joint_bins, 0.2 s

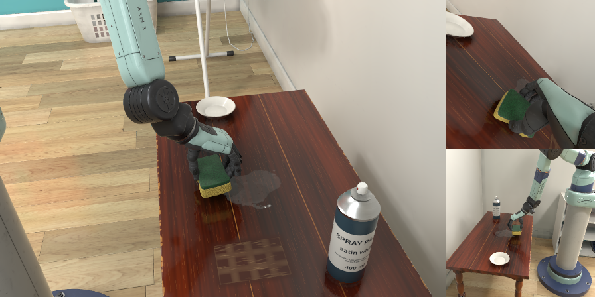R joints -44 80 -26 111 -10 -44 42, 448 138 501, 0 0 -100, 97 25 0, 49, tips 15 11 125, 21 75 126, 4 74 125, -13 71 122, -28 85 109. Camera 382 -581 1095, 10 80 -60, 99 -15 -3

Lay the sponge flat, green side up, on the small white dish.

124 134 130 118 134 134 129 89 128 128 128 128 128 128 128 128 128 128 128 128 128 128 128
